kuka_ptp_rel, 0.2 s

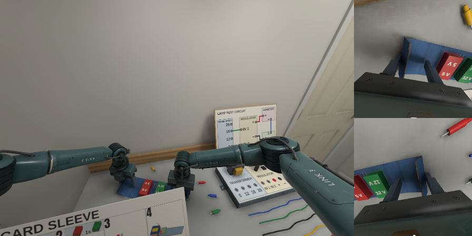R joints 78 23 -107 91 -102 66 -91, 442 -61 25, 1 5 -100, -30 -95 -5, 62. L joints 83 31 -113 75 -87 62 -154, 521 194 25, -1 -3 -100, -30 -95 4, 62. Torso joints 487. Base. Camera 120 -10 593, 88 -10 -47, -11 -99 0

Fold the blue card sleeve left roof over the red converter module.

R: PTP_REL {A1 0.75, A2 -0.22, A3 0.24, A4 0.62, A5 0.07, A6 1.01, A7 1.04}
R: GRIP(61.1)
L: PTP_REL {A1 0.74, A2 -0.02, A3 0.02, A4 0.71, A5 -0.27, A6 0.64, A7 0.56}
L: GRIP(61.1)
